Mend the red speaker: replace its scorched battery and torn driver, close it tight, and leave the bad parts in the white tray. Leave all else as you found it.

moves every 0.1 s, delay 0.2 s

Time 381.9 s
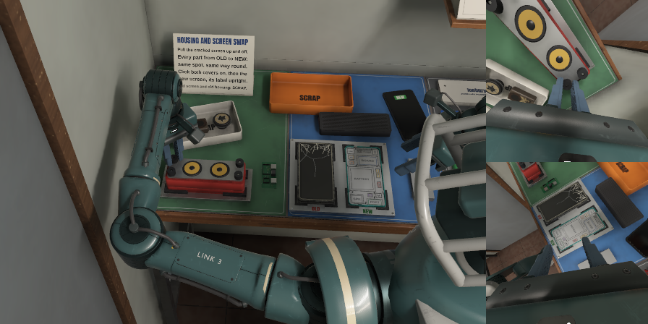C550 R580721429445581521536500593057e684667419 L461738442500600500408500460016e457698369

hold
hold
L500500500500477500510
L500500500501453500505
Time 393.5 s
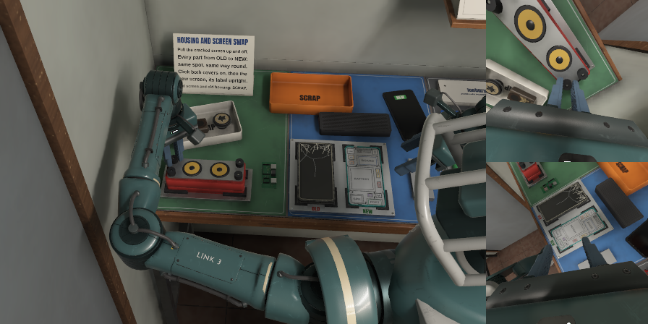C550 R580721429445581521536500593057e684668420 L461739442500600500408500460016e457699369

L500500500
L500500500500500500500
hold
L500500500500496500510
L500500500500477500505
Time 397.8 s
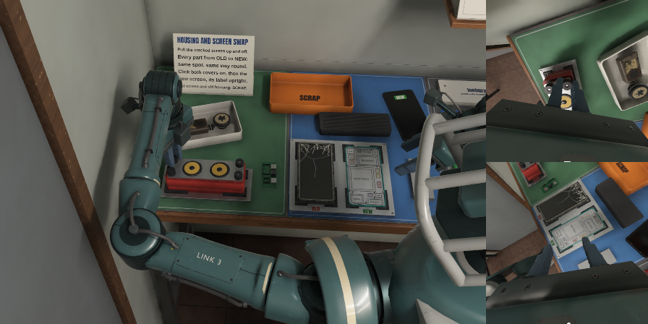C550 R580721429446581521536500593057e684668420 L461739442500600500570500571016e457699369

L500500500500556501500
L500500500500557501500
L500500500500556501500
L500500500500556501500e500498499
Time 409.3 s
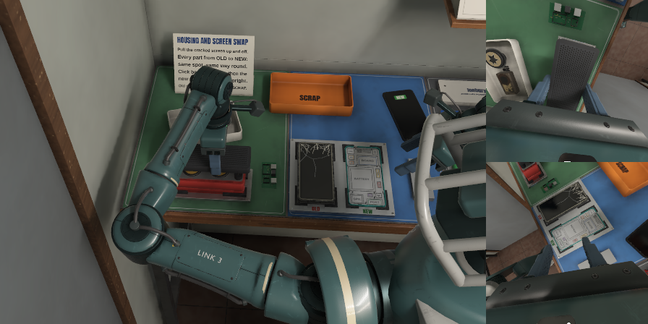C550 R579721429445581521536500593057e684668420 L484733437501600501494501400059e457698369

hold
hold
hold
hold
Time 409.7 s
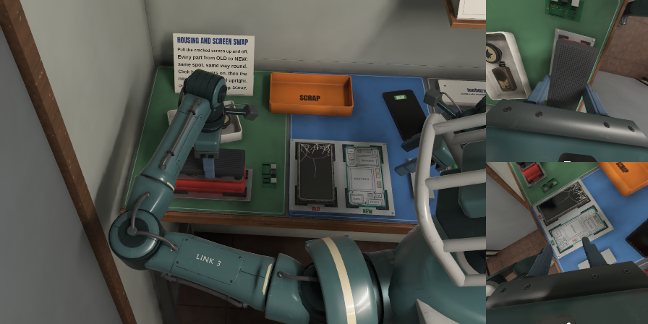C550 R580721429445581521536500593057e684668420 L482734436500600501493501400059e457698368

L500501500
L500504500
L500506500
L500505500
L500504500
L500505500
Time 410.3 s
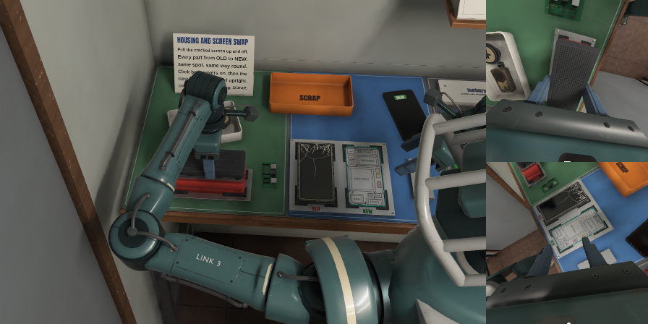C550 R580721429445581521536500593057e684668420 L482735437500600501493501400059e457699368

L500505500
L500504500
L500504500
L500505500
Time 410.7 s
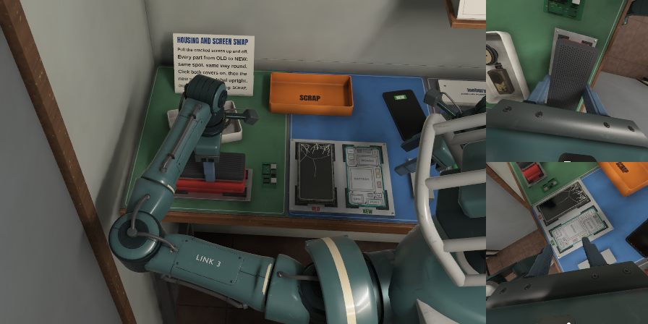C550 R580721429445581521536500593057e684668420 L482737437500600501493501400059e457699368

L500505500
hold
L500500500
hold
hold
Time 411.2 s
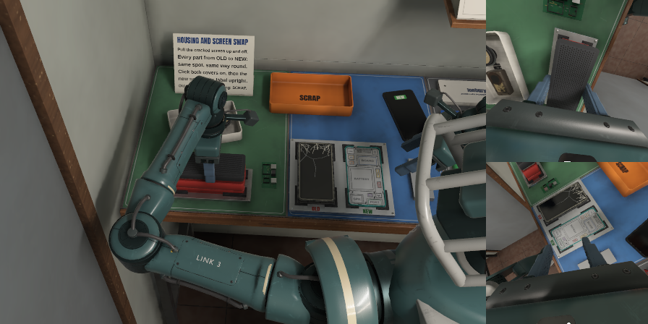C550 R580721429445581521536500593057e684668420 L482738436500600500493500400059e457700368

hold
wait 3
L501501501
L502502502
L501503502500499500500
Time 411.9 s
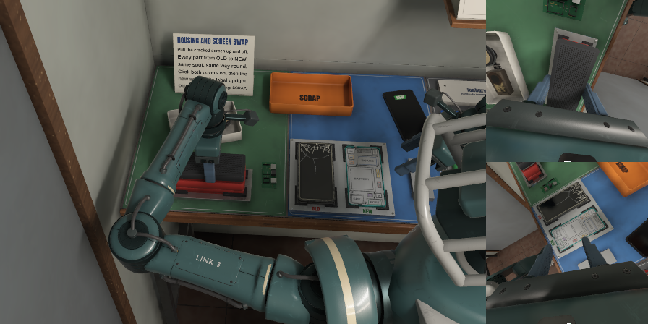C550 R580721429445581521536500593057e684668420 L482738436500600501493501400059e457700368

L499501501
L499500500
L499500499
L500500498500501500500
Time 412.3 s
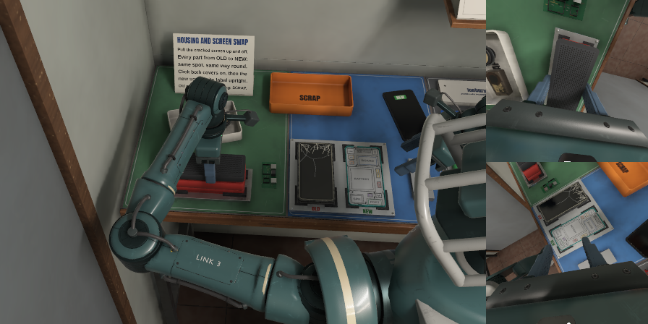C550 R580721429445581521536500593057e684668420 L482739437500600500494500400059e457700368

L501500498
L502499500
L501499501
L500500501
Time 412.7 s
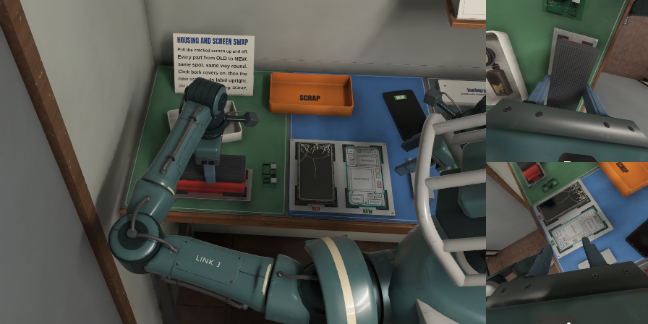C550 R580721429445581521536500593057e684668420 L483739436500600500493500400059e456700368

L500502501
hold
L500502500
hold
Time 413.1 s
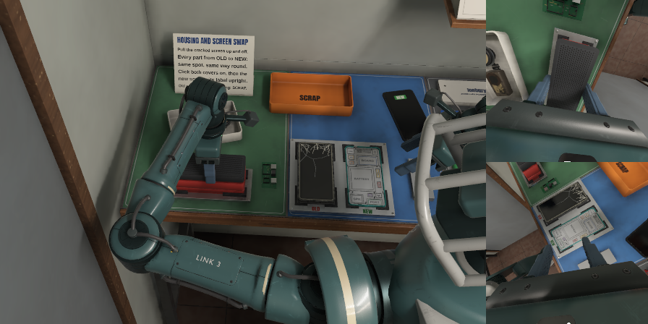C550 R580721429445581521536500593057e684668420 L483739437500600500493500400059e457700368

hold
L500505500
L500508500
L500510500
L500512500
L500514500
L500516500
L500517500
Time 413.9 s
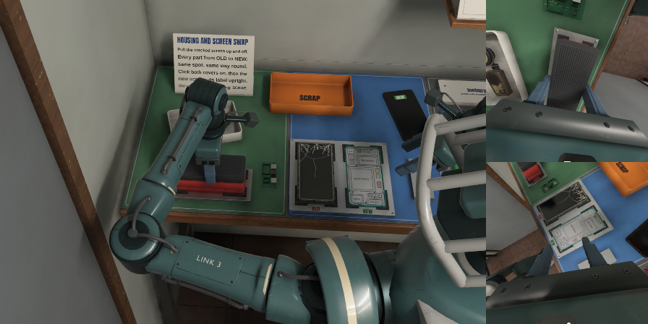C550 R580721429445581521536500593057e684667420 L482739436500600500494500400059e457700368

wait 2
L500509500
L500502500
L500500500
L500499500500500500500
hold
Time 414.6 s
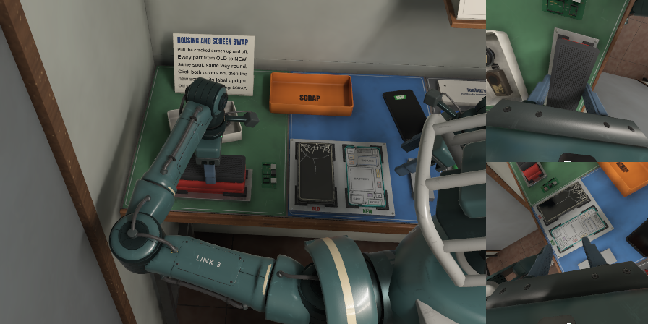C550 R580721429446581521536500593057e684668420 L482739436500600500494500400059e457700368

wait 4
L500500500
L500501500
L500501500500500500510
hold
hold
hold
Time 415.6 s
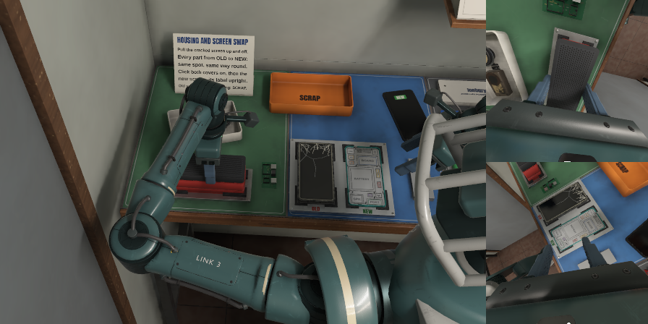C550 R580721429445581521536500593057e684668420 L482739436500600500494500400066e457700368

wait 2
L500501500500500500460
L500500500500500500460
L500500500500500500460
L500500500500500500490
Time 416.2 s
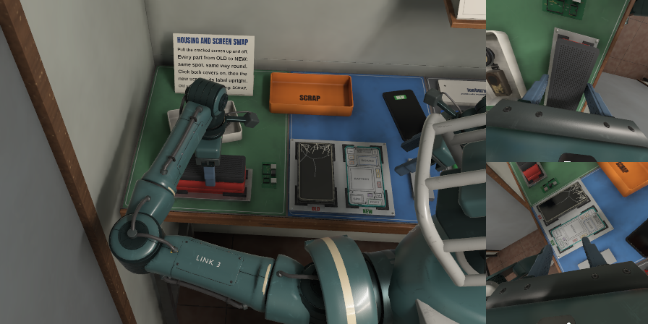C550 R580721429445581521536500593057e684668420 L482740436500600500494500400061e457700368

L500500500500500500490
L500500500500500500490
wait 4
L500503500
L500505500
L500508500
L500510500
L500513500
L500515500
hold
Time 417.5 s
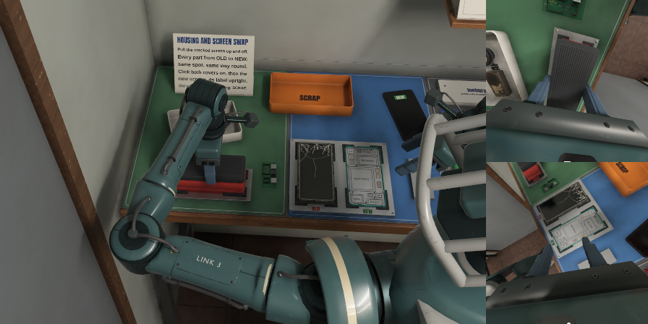C550 R580721429445581521536500593057e684667420 L482740436500600500494500400059e457700368

hold
L500517500
L500519500
L500521500
L500522500
L500523500
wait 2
L500512500
L500503500
L500500500
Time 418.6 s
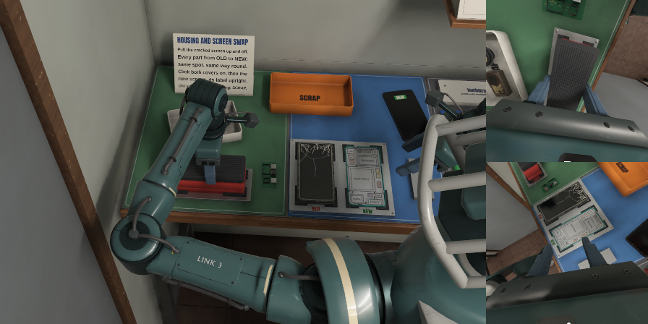C550 R580721429445581521536500593057e684668420 L482740436500600500494500400059e457701368

L500499500
hold
hold
hold
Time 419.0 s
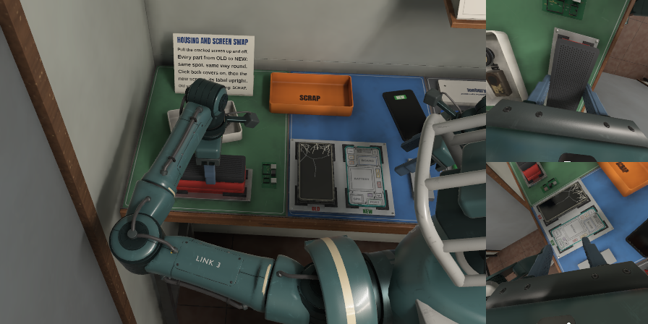C550 R580721429446581521536500593057e684668420 L482740436500600500494500400059e457701368

hold
hold
L500498500
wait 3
L501496500
L500494500
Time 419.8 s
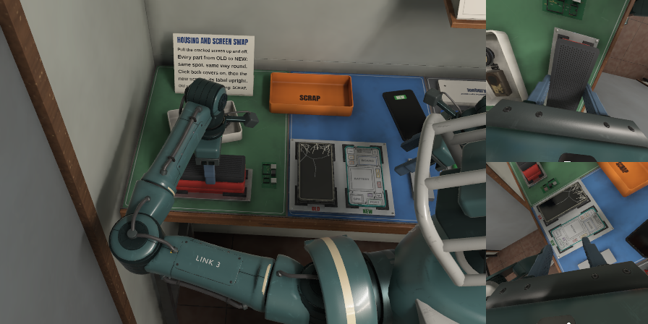C550 R579721429446581521536500593057e684668420 L482739436500600500494500400059e457701368

L500490500
L500488500
L500491500
L501494500
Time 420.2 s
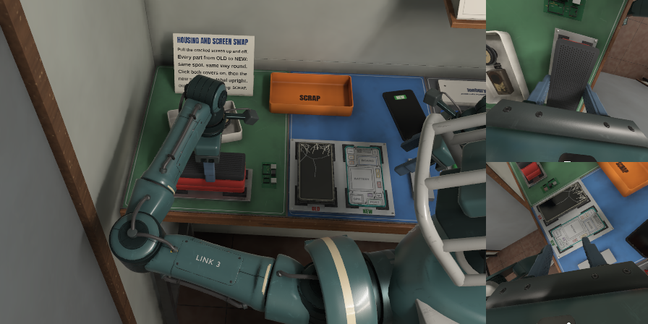C550 R579721429446581521536500593057e684668420 L482736437500600500494500400059e457700368

hold
L500498499
hold
hold
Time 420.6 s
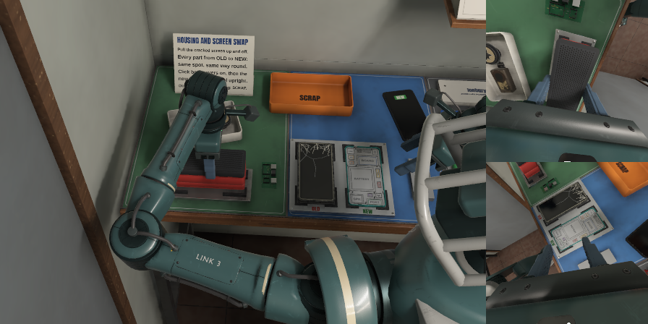C550 R580721429446581521536500593057e684668420 L483735437500600500494500400059e457699369

hold
L500500500
L500502500
L500503500
L500504500
L500506500
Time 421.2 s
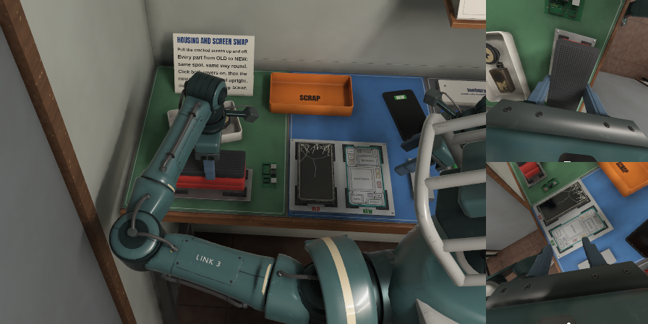C550 R579721429446581521536500593057e684668420 L482736436500600500494500400059e457700368

L500508500
L500509499
L500509499e499499498
L500511500
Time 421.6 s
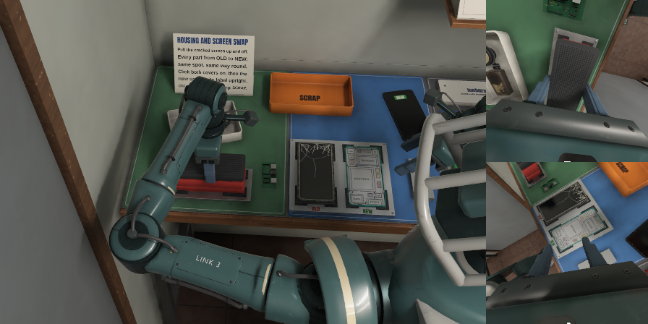C550 R579721429446581521536500593057e684668420 L482739436500600500494500400059e456701368

L500514500
L500518500
L500521500
hold
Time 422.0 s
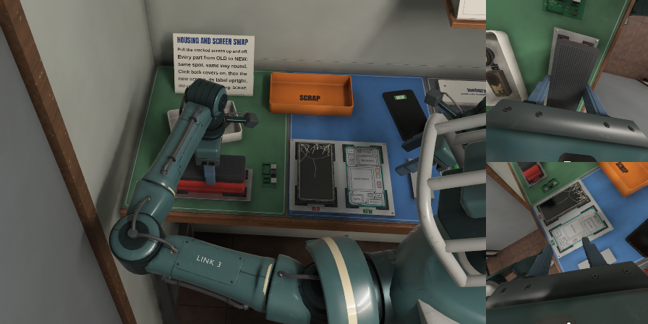C550 R580720429445581521536500593057e684667420 L482740436500600500494500400059e457700368

hold
L500511499
L500502499
L500499500
L500498500
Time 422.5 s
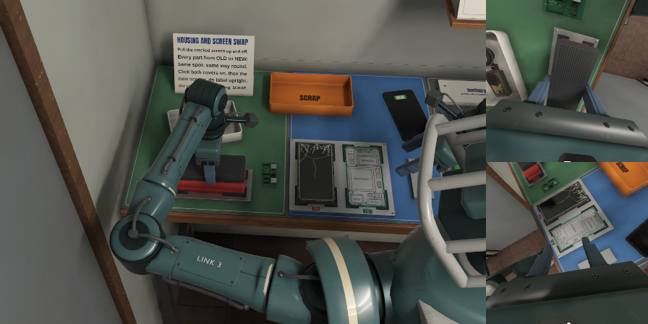C550 R580721429445581521536500593057e684668420 L482740436500600500494500400059e456700368

hold
hold
hold
L500495500
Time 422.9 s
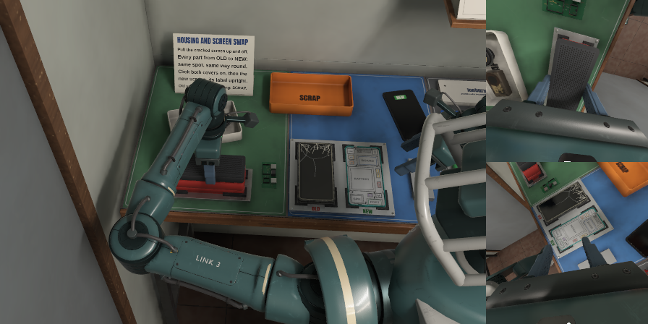C550 R579721429446581521536500593057e684667420 L482740436500600500494500400059e457700368

L500493500
L501489500
L501488500
L500491499
hold
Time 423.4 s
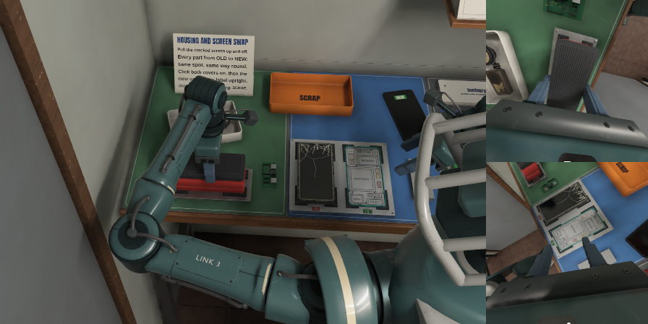C550 R579721429446581521536500593057e684667420 L482737437500600500494500400059e457699368

hold
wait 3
L501500500
hold
hold
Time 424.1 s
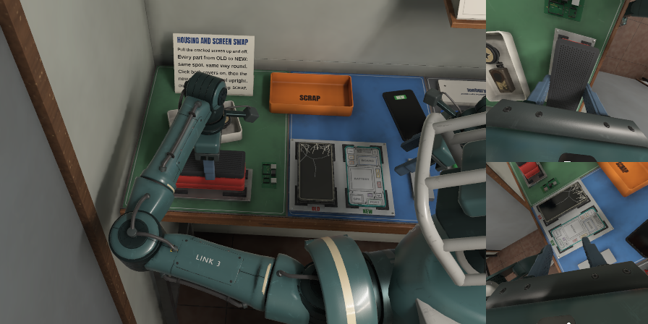C550 R579721429446581521536500593057e684667420 L482735436500600500494500400059e457699368

L500498500
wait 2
L500500501
L500502501
L500506500
L500509500
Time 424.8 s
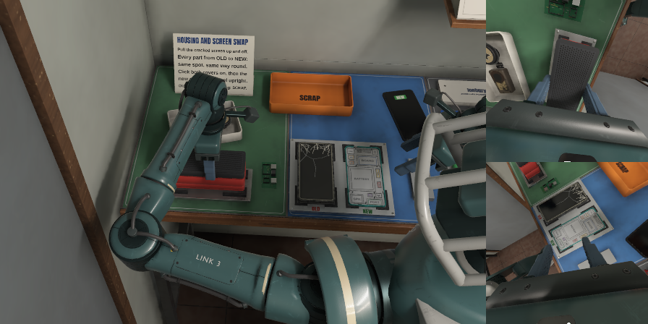C550 R579721429446581521536500593057e684667420 L483736437500600500494500400059e457700368

L499510500
L500511500
L500510500
L500513500
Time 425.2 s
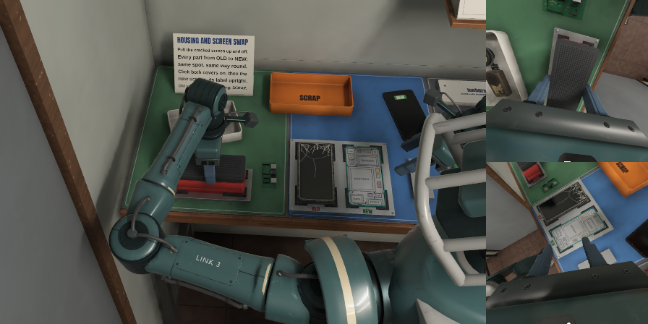C550 R580720429445581521536500593057e684667420 L482740437500600500494500400059e457701368

L500517500
L500520500
hold
L500521500
hold
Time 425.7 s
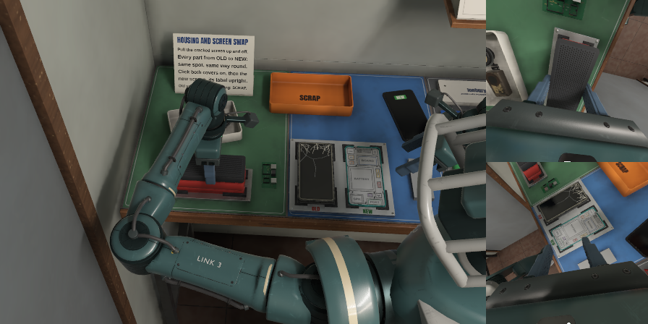C550 R580721429445581521536500593057e684667420 L482740437500600500494500400059e457701368

hold
L500510500
L500501500
L500498500
L500497500
hold
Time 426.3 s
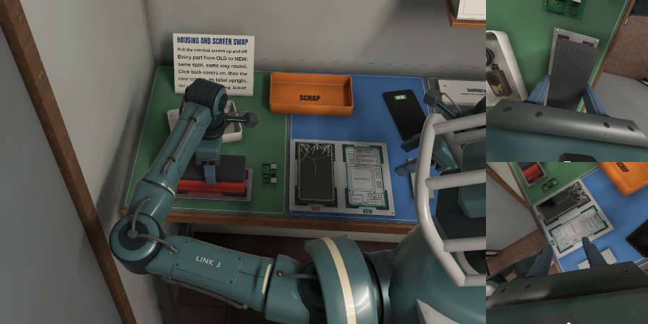C550 R579721429446581521536500593057e684668420 L482740437500600500494500400059e457701368

hold
hold
L500496500
L500493500
L500490500
